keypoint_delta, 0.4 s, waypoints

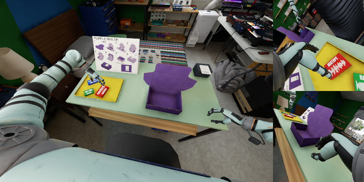R 415 507 170, -46 88 11, -33 -29 90, 23, tips 13 21 104, 18 58 105, 4 57 105. L -294 512 439, 0 100 0, -93 0 36, 81, tips 13 10 104, 18 -87 105, 3 -89 105. Base. Head 10 52. Camera 641, -1 82 57, 100 1 0

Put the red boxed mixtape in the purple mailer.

R500500500501502497498499505t500499500i501500500m500500500 L497611500500501501500500501t500500500i500498500m500500500
